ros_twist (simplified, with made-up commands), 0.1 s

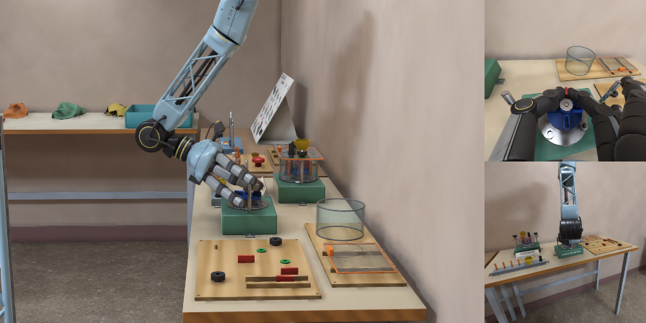R 544 -104 95, 78 -47 -41, -49 -87 7, 0, tips 0 -11 175, 30 105 171, 0 10 177, -30 104 172. Camera 5 -1648 484, 31 93 -20, 95 -31 0

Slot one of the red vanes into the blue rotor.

twist: {linear: {x: -0.001, y: 0.001, z: 0.027}, angular: {x: 0.00, y: 0.00, z: 0.00}}
gripper: {position: 0.000}
thumb: {thumb_x: 0.000, thumb_y: 0.000, thumb_z: 0.000}
index: {index_x: 0.000, index_y: -0.023, index_z: 0.010}
middle: {middle_x: 0.000, middle_y: 0.000, middle_z: 0.000}
ring: {ring_x: 0.000, ring_y: -0.014, ring_z: 0.005}
